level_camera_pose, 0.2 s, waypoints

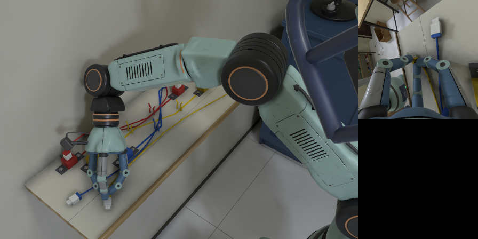R -162 713 487, 0 75 -66, 0 66 75, 6, tips 0 -22 146, 6 1 142, -6 0 141. Base. Camera 728, 0 70 71, 100 0 0
R459678372500575434500566575006t500500500i500500500m500500500 B500500500

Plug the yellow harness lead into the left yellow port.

R459675372500575434500566575000i493499496m508499495
